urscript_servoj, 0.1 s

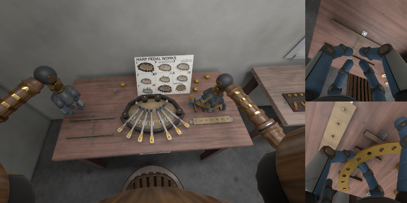R joints 83 46 -98 104 44 -92 37, 563 -422 78, 3 0 -100, 97 -26 3, 22, tips 0 -19 176, 116 0 177, -1 22 179, -116 0 177. L joints 80 65 -100 114 -117 92 19, 552 421 197, 0 0 -100, 96 -29 0, 27, tips 0 23 179, 23 0 179, 0 -23 178, -24 0 179. Torso joints 524. Base. Head -4 58. Camera 105 -6 934, 52 -4 -85, -8 -100 0
servoj([1.4539, 0.7997, -1.7169, 1.8098, 0.7765, -1.6075, 0.6484]) # right
rq_move(227) # right
set_thumb([0.000, -0.019, 0.176]) # right
set_index([0.116, 0.000, 0.177]) # right
set_middle([-0.001, 0.022, 0.179]) # right
set_ring([-0.116, 0.000, 0.177]) # right
servoj([1.3972, 1.1393, -1.7401, 1.9864, -2.0342, 1.5981, 0.3232]) # left
rq_move(220) # left
set_thumb([0.000, 0.023, 0.179]) # left
set_index([0.023, 0.000, 0.179]) # left
set_middle([0.000, -0.023, 0.178]) # left
set_ring([-0.024, 0.000, 0.179]) # left
set_torso([0.524])
set_base([0.000, 0.000, 0.0000])
set_head([-0.0765, 1.0134])

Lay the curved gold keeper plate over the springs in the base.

servoj([1.4223, 0.8037, -1.7162, 1.9039, 0.7769, -1.6595, 0.7020]) # right
rq_move(246) # right
set_thumb([0.000, 0.005, 0.161]) # right
set_index([0.115, 0.000, 0.176]) # right
set_middle([0.000, -0.020, 0.147]) # right
servoj([1.3977, 1.1390, -1.7406, 1.9859, -2.0347, 1.5972, 0.3223]) # left
rq_move(219) # left
set_thumb([0.000, 0.023, 0.178]) # left
set_index([0.023, 0.000, 0.178]) # left
set_middle([0.000, -0.024, 0.179]) # left
set_ring([-0.023, 0.000, 0.179]) # left
set_base([0.000, 0.000, 0.0004])
